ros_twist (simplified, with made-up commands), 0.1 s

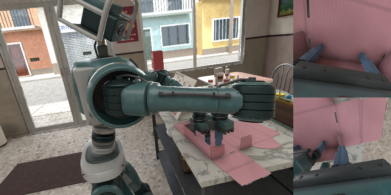R 437 -121 87, -1 1 -100, 10 -99 -1, 0. L 432 17 15, 1 0 -100, 5 -100 0, 110. Base. Camera 14 -673 530, 22 93 -30, 96 -26 -11

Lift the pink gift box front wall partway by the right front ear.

right_twist: {linear: {x: 0.031, y: 0.008, z: 0.118}, angular: {x: 0.00, y: -0.12, z: -0.27}}
right_gripper: {position: 0.000}
left_twist: {linear: {x: 0.000, y: 0.000, z: 0.000}, angular: {x: 0.00, y: 0.00, z: 0.00}}
left_gripper: {position: 0.110}
cmd_vel: {linear: {x: 0.000, y: 0.000}, angular: {z: 0.00}}
